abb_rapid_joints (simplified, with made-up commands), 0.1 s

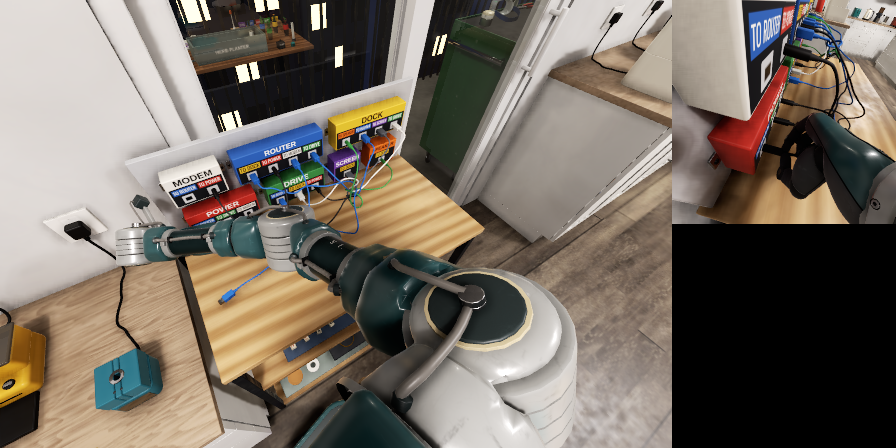R joints 59 9 -74 53 22 -104 161, 654 -132 49, 41 -15 -90, -35 -94 0, 0, tips 15 40 105, 19 55 109, 6 45 62, -10 43 56, -22 41 51. Torso joints 757. Base. Head -46 52. Camera 108 -57 672, 43 -44 -79, -72 -70 0
MoveAbsJ [58.7,8.8,-73.6,53.4,21.6,-104.2,160.5], v10, fine, tool0;
g_MoveTo 0.0;
Set_thumb [15.3,39.5,104.9];
Set_index [18.8,54.7,108.6];
Set_middle [6.4,45.4,62.3];
Set_ring [-9.9,43.2,55.6];
Set_little [-21.6,41.5,50.8];
Set_torso [756.9];
Set_base [0.0,0.0,0.0];
Set_head [-45.8,51.6];

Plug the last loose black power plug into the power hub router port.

MoveAbsJ [58.7,8.9,-73.5,54.1,21.5,-104.7,160.6], v30, fine, tool0;
Set_thumb [19.2,49.6,99.8];
Set_index [21.9,41.7,100.6];
Set_ring [-10.1,43.4,55.2];
Set_little [-21.2,41.5,50.9];
